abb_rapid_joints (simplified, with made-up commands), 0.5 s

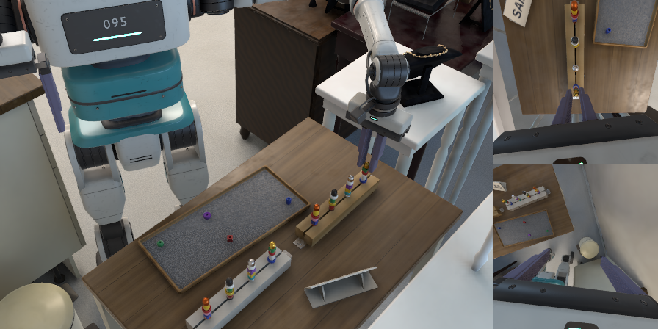R joints 142 36 -114 89 -50 100 -132, 426 -200 384, 0 0 -100, 0 -100 0, 128. L joints 108 78 -115 92 -87 82 -42, 425 490 95, 0 0 -100, -82 -57 0, 18. Torso joints 391. Camera 1153 -35 966, -66 21 -72, 30 95 0
T_ROB_R: MoveAbsJ [141.7,35.9,-113.8,89.2,-49.9,100.4,-131.9], v10, fine, tool0;
T_ROB_R: g_MoveTo 128.0;
T_ROB_L: MoveAbsJ [107.7,77.9,-114.9,92.5,-86.5,82.4,-41.8], v10, fine, tool0;
T_ROB_L: g_MoveTo 18.2;
Set_torso [391.0];

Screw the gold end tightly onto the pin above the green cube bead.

T_ROB_R: MoveAbsJ [141.8,35.7,-113.7,88.8,-49.8,100.6,-132.0], v10, fine, tool0;
T_ROB_L: MoveAbsJ [110.4,77.8,-117.7,92.6,-85.9,82.1,20.9], v30, fine, tool0;
Set_torso [389.0];
